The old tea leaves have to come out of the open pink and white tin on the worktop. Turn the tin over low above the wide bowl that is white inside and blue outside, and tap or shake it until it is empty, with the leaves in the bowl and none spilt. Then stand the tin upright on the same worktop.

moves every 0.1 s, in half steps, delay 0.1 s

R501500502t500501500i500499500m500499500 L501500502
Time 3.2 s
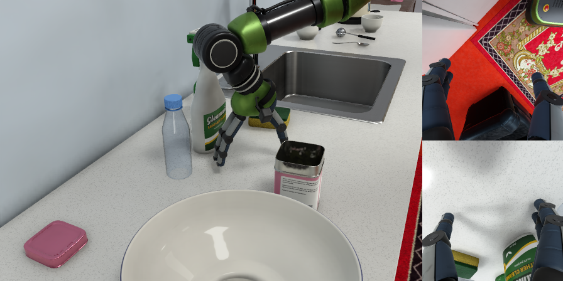C529 R516608434500600500404500471126t500425646i512574647m488574647e577522453 L569608288500600500596500529126t500575645i512426647m488426647e619523329

R496498497497496504500t500505500i500495500m500495500
R491494491494492510500
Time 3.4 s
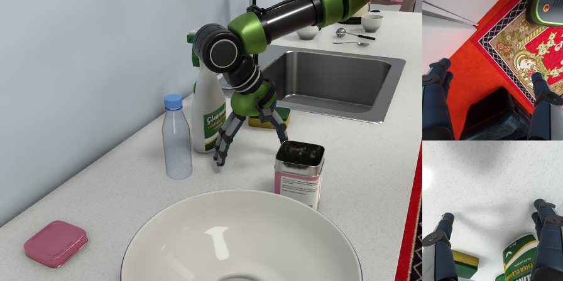C529 R516608434500600500404500471126t500426646i512573647m488573647e577522453 L569608288500600500596500529126t500575645i512426647m488426647e619523329

R483486484490484521500t500504500i500496500m500496500
R478474480484476531500t500504500i500496500m500496500
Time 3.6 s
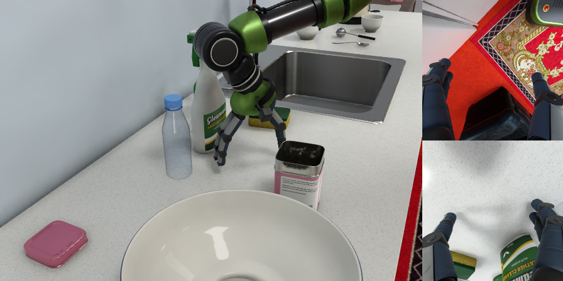C529 R515608433497600498405497469122t500430646i512569647m488569647e578523453 L568608288500600500596500529126t500575645i512426647m488426647e619523329

R482460478480470540500i500498500m500498500
R489444479474466550500t500509502i500494501m500494501
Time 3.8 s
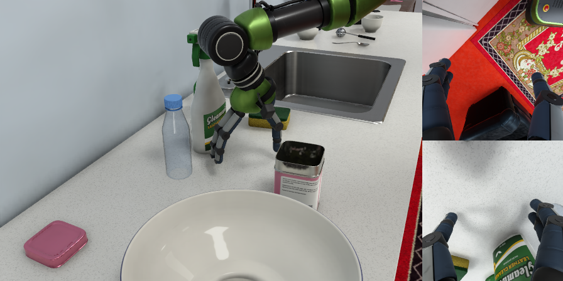C529 R513605431489599494408488463118t500432646i512567647m488567647e582526453 L568608288500600500596500529126t500575645i512426647m488426647e619523329

R508434485468472552500t500502500i500498500m500498500
R527430495460482552500t500512502i500491502m500491502
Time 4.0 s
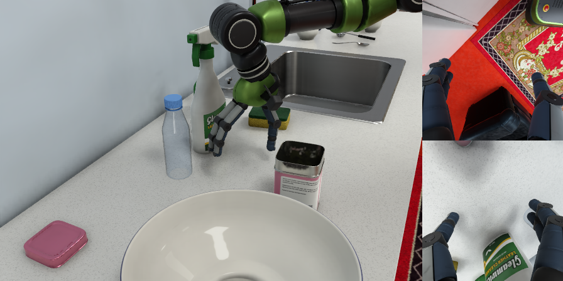C529 R511601429477596485414473456112t500436647i512565647m488565647e589532456 L568608288500600500596500529126t500575645i512426647m488426647e619523329

R542444503451500541500t500497499i500502499m500502499
R553466511445518524500t500509501i500493501m500493501
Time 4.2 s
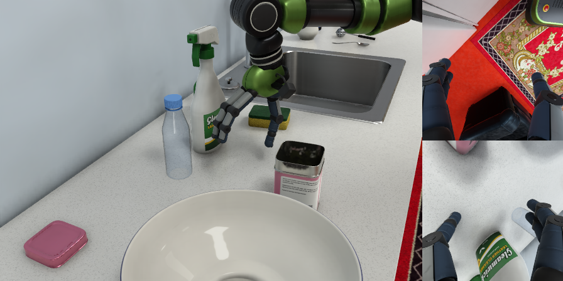C529 R513595428465590474421457456105t500440647i512561648m488561648e599539459 L569608288500600500596500529126t500575645i512426647m488426647e619523329

R560486512440528506500t500494498i500504498m500504498
R568494510437532492500
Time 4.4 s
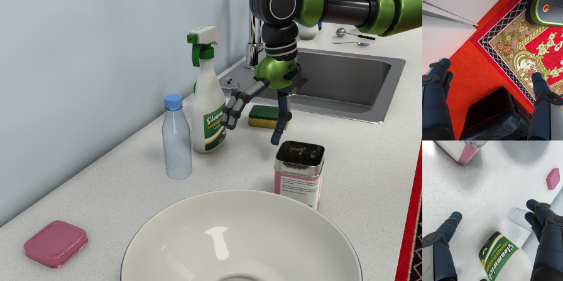C529 R517592429458583462423446467103t500440647i512561648m488561648e609544464 L569608288500600500596500529126t500575645i512426647m488426647e619523329

R579488504435528484500
R588474500432524481500
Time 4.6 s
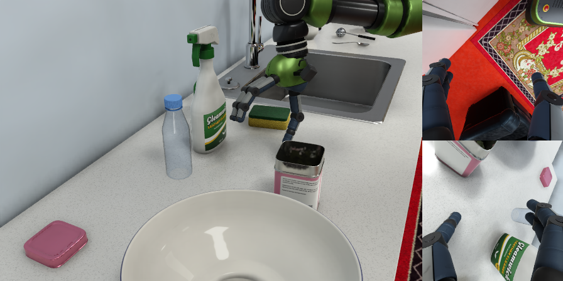C529 R522592429456576453419444484110t500436646i512563647m488563647e616546467 L569608288500600500596500529126t500575645i512426647m488426647e619523329

R589462494432520481500i500501500
R587454489431520479500
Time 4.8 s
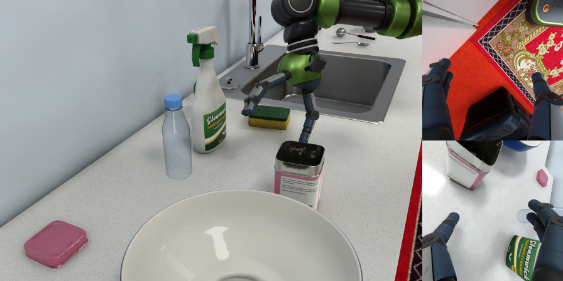C529 R529590429457569442416446499113t500435645i512564646m488564646e623548470 L568608288500600500596500529126t500575645i512426647m488426647e619523329

R573454485431518479500
R559456479431516475500
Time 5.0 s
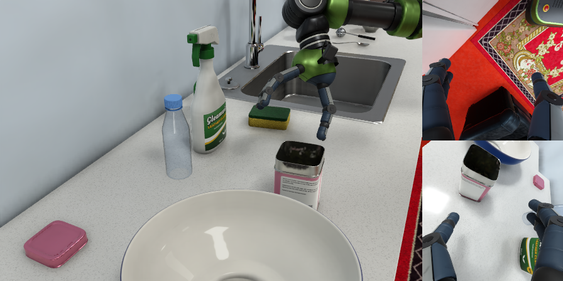C529 R536586428457560433413452514113t500435645i512565646m488565646e630549471 L569608288500600500596500529126t500575645i512426647m488426647e619523329

R538460469433514471500
R520466460433510467500
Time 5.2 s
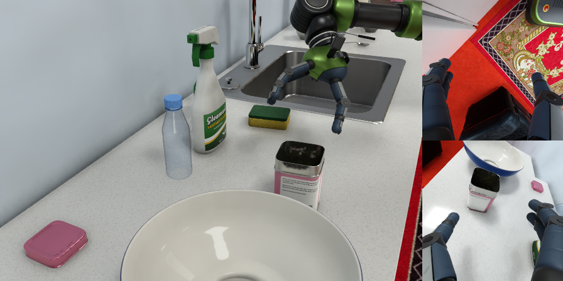C529 R541582426457549424411462526113t500435645i512565646m488565646e635549472 L569608288500600500596500529126t500575645i512426647m488426647e619523329

R498476454438506467500
R482488448444502470500
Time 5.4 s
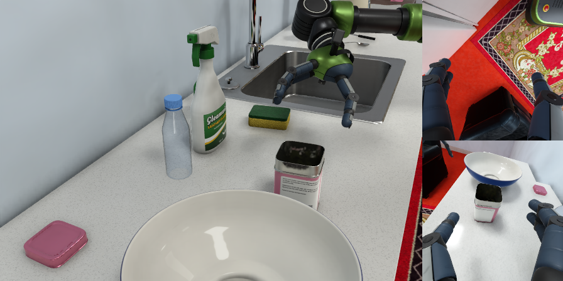C529 R542579422459539418409475534113t500435645i512565646m488565646e636549472 L569608288500600500596500529126t500575645i512426647m488426647e619523329

R470500450454500476500
R466510457466500482500 L503502501
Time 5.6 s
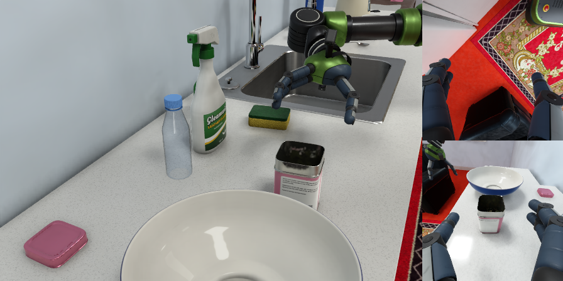C529 R541578418461529413408488537113t500435645i512565646m488565646e633549472 L568608288500600500596500529126t500575645i512426647m488426647e618523329

R471512470476500488500
hold
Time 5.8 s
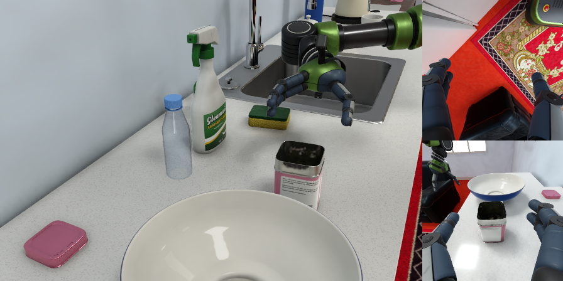C529 R538578414462523410408497538113t500435645i512565646m488565646e628549472 L568608288500600500596500529126t500575645i512426647m488426647e619523329

hold
hold
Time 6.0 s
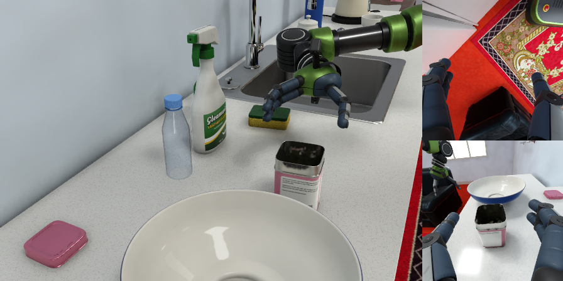C529 R536579413463520409408500538113t500435645i512565646m488565646e625548472 L569608288500600500596500529126t500575645i512426647m488426647e619523329

hold
hold
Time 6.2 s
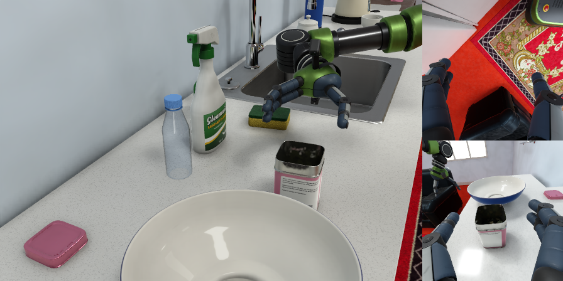C529 R536579413463520409408500538113t500435645i512565646m488565646e625548472 L569608288500600500596500529126t500575645i512426647m488426647e619523329

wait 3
R504504503
hold
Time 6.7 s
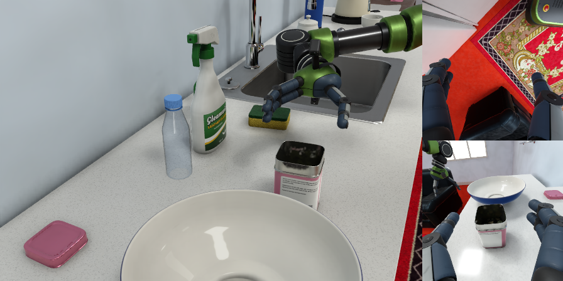C529 R536579412463520409408500538113t500435645i512565646m488565646e625548472 L569608288500600500596500529126t500575645i512426647m488426647e619523329

hold
hold
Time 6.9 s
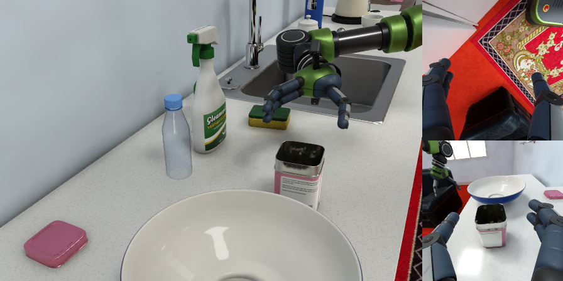C529 R536579413463520409408500538113t500435645i512565646m488565646e625548472 L569608288500600500596500529126t500575645i512426647m488426647e619523329

R503504501t500501500i500499500m500498500
R503524501t500505500i500494500m500494500
R505546502
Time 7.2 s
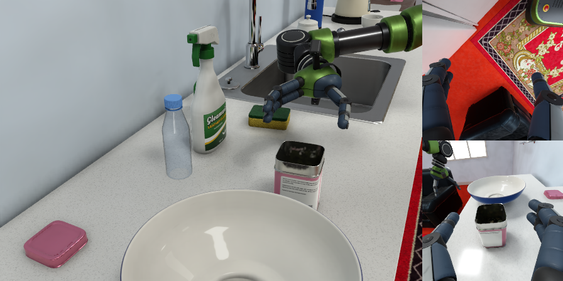C529 R536579413463520409408500538113t500435645i512565646m488564646e625548472 L569608288500600500596500529126t500575645i512426647m488426647e619523329

R507574496t500505500i500495500m500494500
R506590490t500505500i500494500m500494500
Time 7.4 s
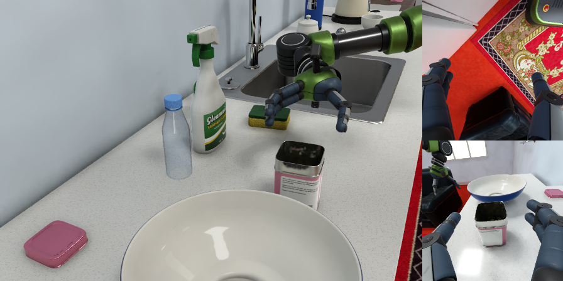C529 R537582413463520409408500538105t500438646i512561646m488560646e624548472 L569608288500600500596500529126t500575645i512426647m488426647e619523329

R497596472t500505500i500494500m500494500
R490588455t500505500i500494500m500494500
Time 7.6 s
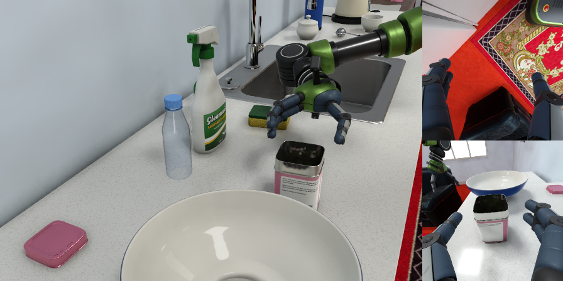C529 R537588412463520409408500538100t500441645i512559646m488557646e622548471 L569608288500600500596500529126t500575645i512426647m488426647e619523329

R484568447t500505500i500494500m500494500
R483544446t500505500i500494500m500494500
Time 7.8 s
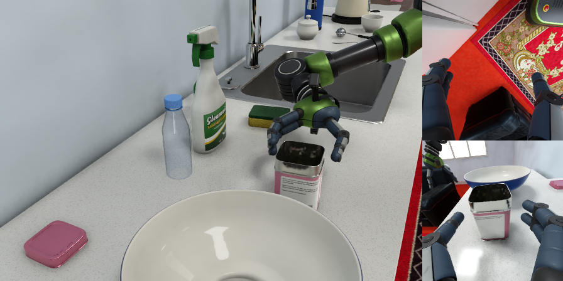C529 R536596409463519409408500538094t500444645i512555646m488554646e617546471 L569608288500600500596500529126t500575645i512426647m488426647e619523329

R484526456t500505500i500494500m500494500
R490514467t500505500i500494500m500494500
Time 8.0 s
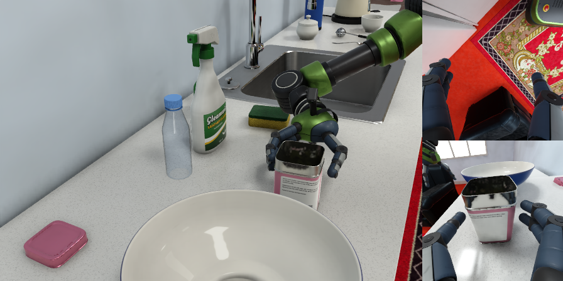C529 R535600405463519409408500538087t500447645i512551646m488550646e613545469 L569608288500600500596500529126t500575645i512426647m488426647e619523329

R494506480t500505500i500494500m500494500
Rt500505500i500494500m500494500
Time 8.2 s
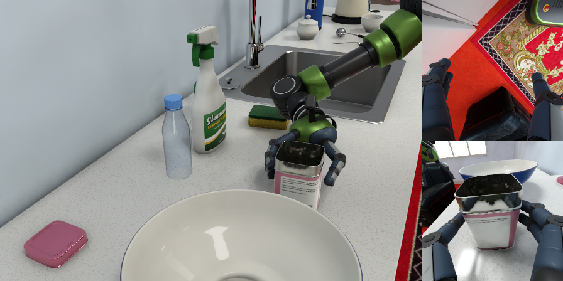C529 R534601401463520409408500538081t500449645i512548646m488547646e610544468 L569608288500600500596500529126t500575645i512426647m488426647e619523329

Rt500505500i500495500m500494500
Rt500505500i500495500m500495500
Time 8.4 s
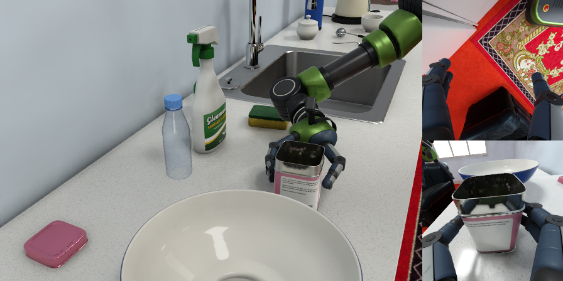C529 R533602400463520409408500538075t500452645i512545646m488544646e609544468 L569608288500600500596500529126t500575645i512426647m488426647e619523329

Rt500501500i500495500m500499500
Rt500501500i500499500m500499500
Rt500508500i500495500m500494500
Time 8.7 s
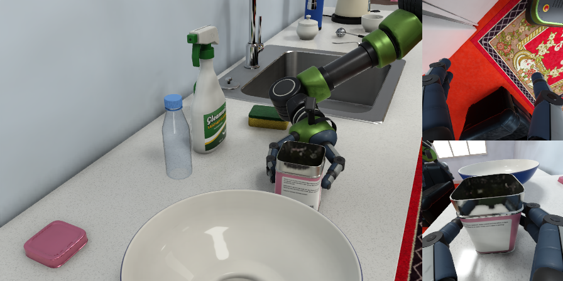C529 R533602400463520409408500538070t500455645i512542646m488542646e609544468 L569608288500600500596500529126t500575645i512426647m488426647e619523329

Rt500515499i500490500m500489500
Rt500519498i500487499m500486499
hold
Rt500518497i500486498m500485498
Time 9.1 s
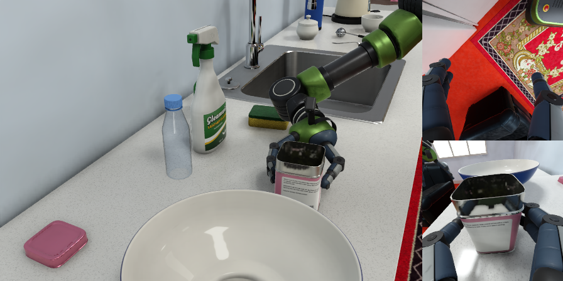C529 R533602400463520409408500538068t500456645i512541647m488541646e609544468 L569608288500600500596500529126t500575645i512426647m488426647e619523329

hold
Rt500518498
hold
R501500502
R501488502
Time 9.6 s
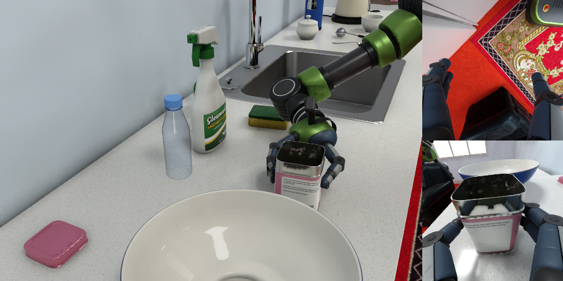C529 R533602400463520409408500538068t500456645i512541647m488541646e609544468 L569608288500600500596500529126t500575645i512426647m488426647e619523329

R500470500
R497444499
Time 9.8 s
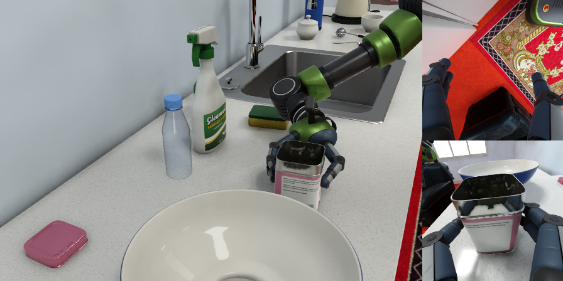C529 R533601400463520409408500538068t500456645i512541647m488541646e610544468 L569608288500600500596500529126t500575645i512426647m488426647e619523329

R495422496
R488402486
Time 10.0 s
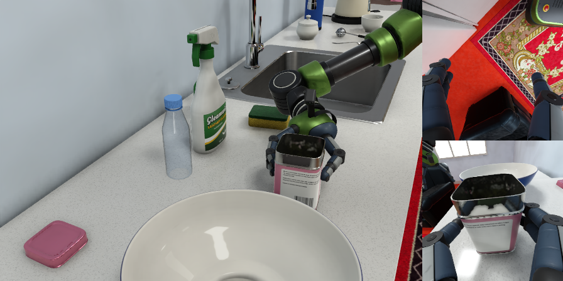C529 R533596400463520409408500538068t500456645i512541647m488541646e612545468 L569608288500600500596500529126t500575645i512426647m488426647e619523329

R481388476500502500500
R465388462500506500500
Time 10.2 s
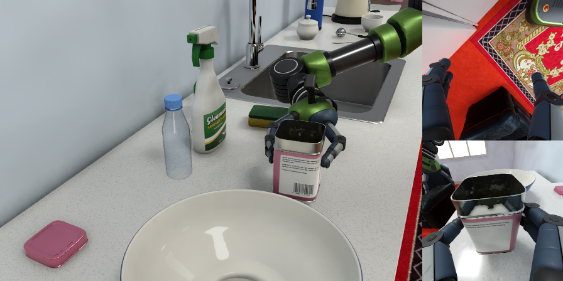C529 R532588399463521410408500538068t500456645i512541647m488541646e615546468 L569608288500600500596500529126t500575645i512426647m488426647e619523329

R451396449500510500500
R436414436503512505500
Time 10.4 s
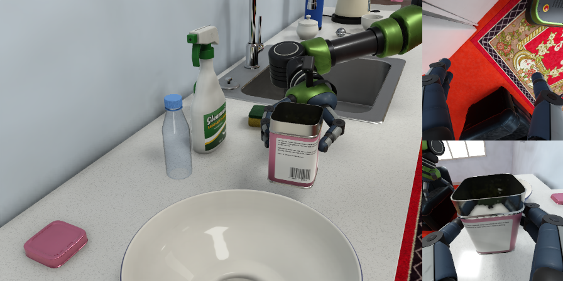C529 R529579396461521410408500540068t500456645i512541647m488541646e617546468 L569608288500600500596500529126t500575645i512426647m488426647e619523329

R426432430507512514500
R420452429512510523500
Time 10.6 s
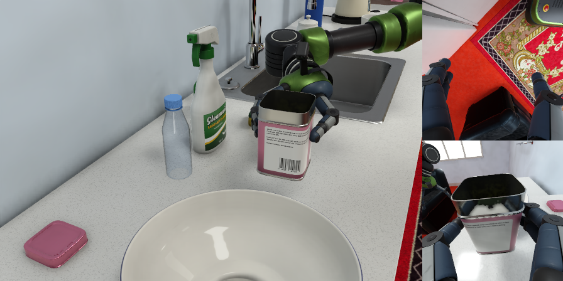C529 R523573390458521412410498543068t500456645i512541647m488541646e615546467 L569608288500600500596500529126t500575645i512426647m488426647e619523329

R419468431517508529500
R420480433520508535500
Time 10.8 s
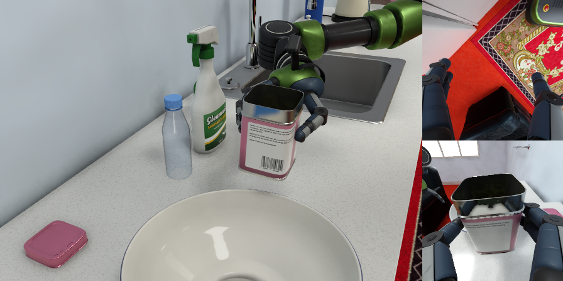C529 R517569385454522414411491545068t500456645i512541647m488541646e611544464 L569608288500600500596500529126t500575645i512426647m488426647e619523329

R420488436522506538500
R420494436524506537500
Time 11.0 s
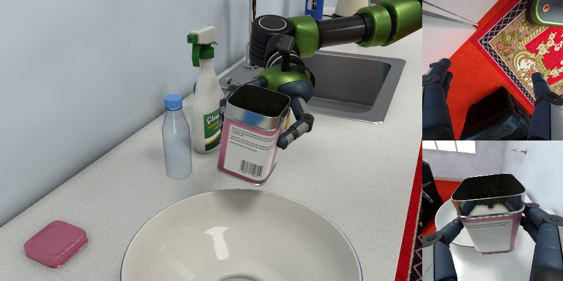C529 R510567379450522416413480546068t500456645i512541647m488541646e606542461 L569608288500600500596500529126t500575645i512426647m488426647e619523329

R415498436524504537500
R412504435524504537500
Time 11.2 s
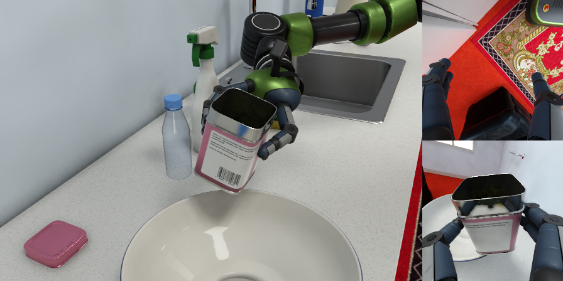C529 R503567374447522418417469545068t500456645i512541647m488541646e600539458 L569608288500600500596500529126t500575645i512426647m488426647e619523329

R413506437523504535500 L501500502
R424508445521502532500
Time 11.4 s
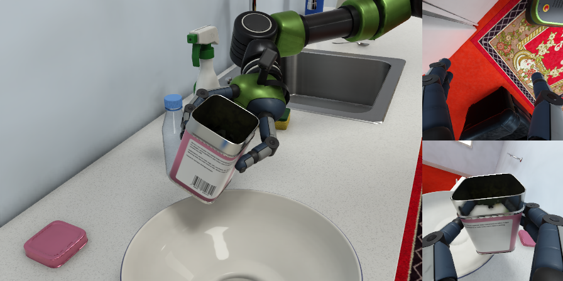C529 R496567369444521420421457544068t500456645i512541647m488541646e594535454 L569608288500600500596500529126t500575645i512426647m488426647e619523329

R439506455517502525500
R461504473
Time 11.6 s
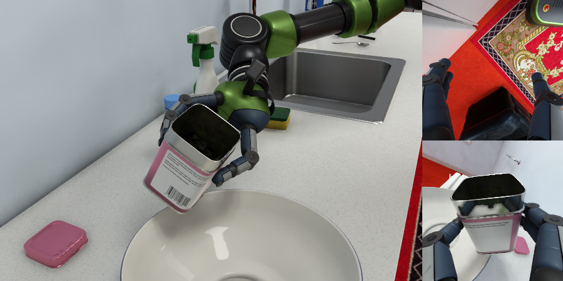C529 R489568364442521421425448542068t500456645i512541647m488541646e588530450 L568608288500600500596500529126t500575645i512426647m488426647e619523329

R480502488506500508500
hold
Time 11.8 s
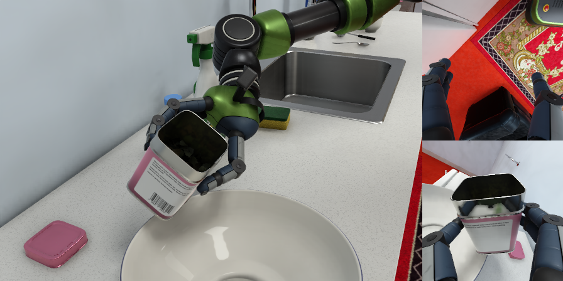C529 R486568361441521422428444540068t500456645i512541647m488541646e584526447 L568608288500600500596500529126t500575645i512426647m488426647e619523329

hold
hold
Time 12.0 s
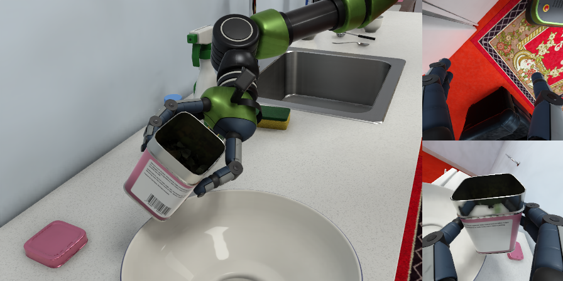C529 R485568361441521422428443540068t500456645i512541647m488541646e583525446 L569608288500600500596500529126t500575645i512426647m488426647e619523329

hold
hold
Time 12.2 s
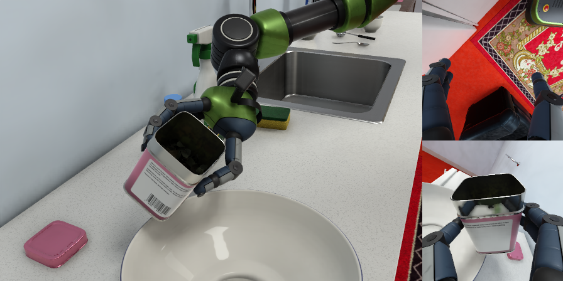C529 R485568361441521422428443540068t500456645i512541647m488541646e583525446 L569608288500600500596500529126t500575645i512426647m488426647e619523329

hold
hold
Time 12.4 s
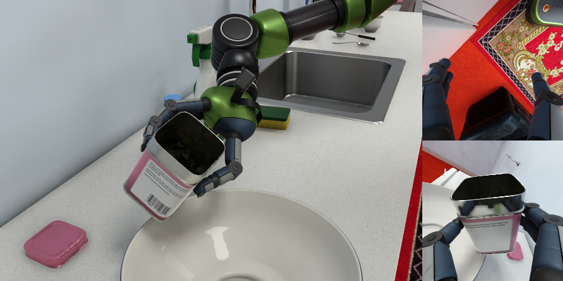C529 R485568361441521422428443540068t500456645i512541647m488541646e582525446 L569608288500600500596500529126t500575645i512426647m488426647e619523329

R504498503
hold
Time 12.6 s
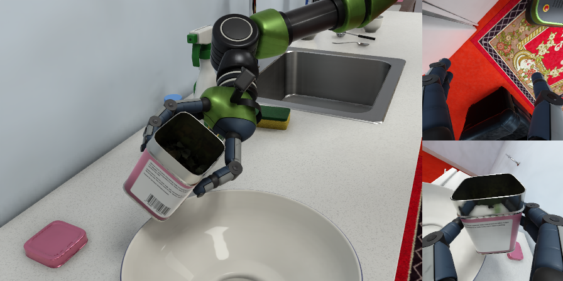C529 R485568361441521422428443540068t500456645i512541647m488541646e582525446 L568608288500600500596500529126t500575645i512426647m488426647e619523329

hold
hold
R502500504506500511500
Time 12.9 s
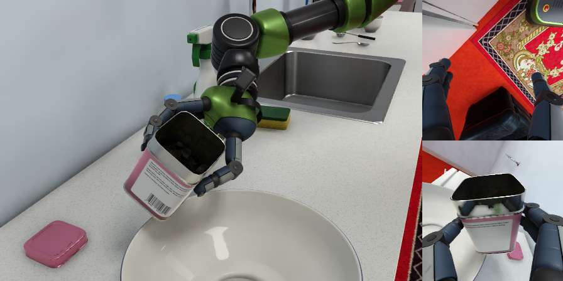C529 R486568361441521422428443540068t500456645i512541647m488541646e583525446 L569608288500600500596500529126t500575645i512426647m488426647e619523329

R502500504514500522500
R504502503524500537500
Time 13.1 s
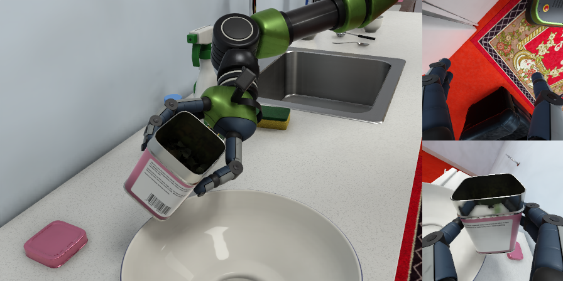C529 R485568361440521422429442539068t500456645i512541647m488541646e583525446 L569608288500600500596500529126t500575645i512426647m488426647e619523329

R504504503530500545500
R503506501536502551500
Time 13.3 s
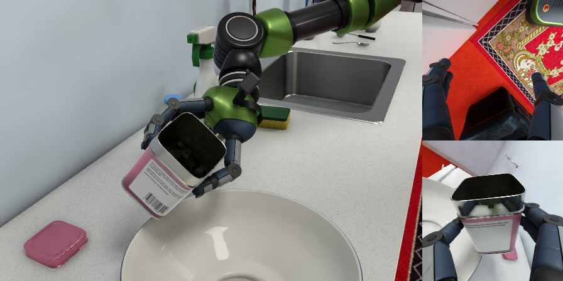C529 R485568361439520423434434536068t500456645i512541647m488541646e585527446 L568608288500600500596500529126t500575645i512426647m488426647e619523329

R503508501537502555500
R503506501538502557500
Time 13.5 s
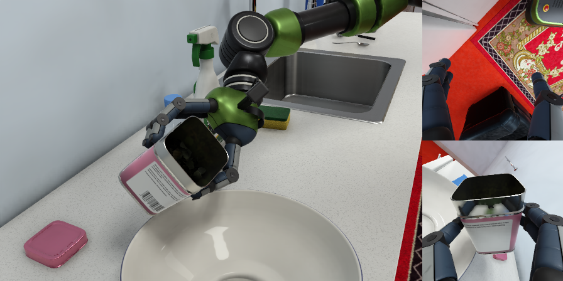C529 R485569361436519425443423529068t500456645i512541647m488541646e588529446 L569608288500600500596500529126t500575645i512426647m488426647e619523329

R504508503538500557500
R504506503537500555500
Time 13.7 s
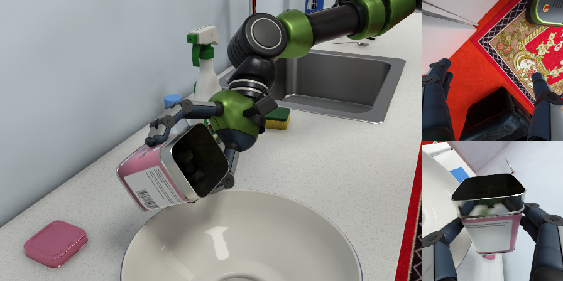C529 R485570361433516427456412521068t500456645i512541647m488541646e591531446 L569608288500600500596500529126t500575645i512426647m488426647e619523329

R504506503537500555500
R506504499537500555500
